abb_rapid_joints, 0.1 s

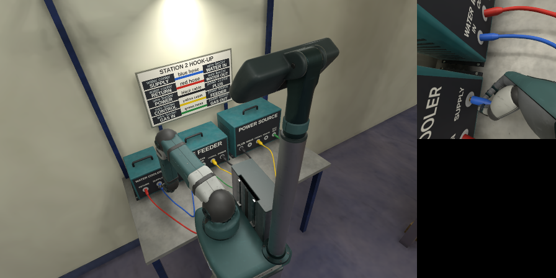R joints 75 65 105 -28 132, 230 -565 926, 64 -66 -38, -59 -11 -80, 2, tips 15 37 124, 16 62 125, 7 46 62. Torso joints 840. Base. Camera 220 466 1977, -25 -76 -59, -92 38 -10
MoveAbsJ [74.7,64.7,105.5,-28.1,132.1], vmax, fine, tool0;
g_MoveTo 2.0;
Set_thumb [14.5,36.9,123.5];
Set_index [15.7,62.2,125.3];
Set_middle [6.5,45.5,62.4];
Set_torso [839.8];
Set_base [0.0,0.0,0.0];

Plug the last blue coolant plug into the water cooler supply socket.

MoveAbsJ [74.7,65.0,103.5,-26.8,132.5], vmax, fine, tool0;
g_MoveTo 0.0;
Set_thumb [21.2,67.5,108.7];
Set_index [21.7,29.4,108.5];
Set_middle [6.5,45.6,62.4];
